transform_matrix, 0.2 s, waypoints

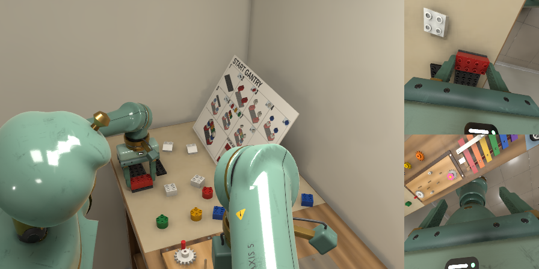R 403 -83 319, 0 0 -100, 0 -100 0, 110. L 234 557 32, 0 0 -100, -96 -29 0, 62. Base. Camera 304 -441 821, 9 84 -54, 99 -10 1
right matrix: 1.000 0.000 -0.002 0.403 0.000 -1.000 0.000 -0.083 -0.002 0.000 -1.000 0.319; gripper: 0.110
left matrix: 0.290 -0.957 0.003 0.234 -0.957 -0.290 -0.002 0.557 0.003 -0.003 -1.000 0.032; gripper: 0.062
base: 0.000 0.000 0.000

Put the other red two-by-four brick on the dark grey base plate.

right matrix: 1.000 0.000 -0.001 0.403 0.000 -1.000 0.000 -0.083 -0.001 0.000 -1.000 0.319
left matrix: 0.291 -0.957 0.004 0.234 -0.957 -0.291 -0.002 0.556 0.003 -0.003 -1.000 0.025; gripper: 0.052
